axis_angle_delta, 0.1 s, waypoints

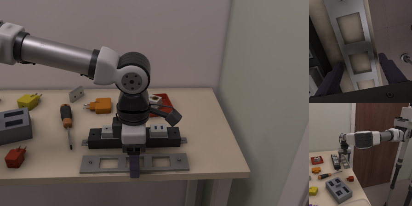R 666 -98 13, 0 1 -100, -94 -35 -1, 68. Base. Camera 208 -280 474, 81 24 -53, 30 -95 2

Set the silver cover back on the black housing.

position: 0.0 0.0 0.1; rotation: -0.65 0.26 0.71 0.3
base: 0.0 0.0 0.0
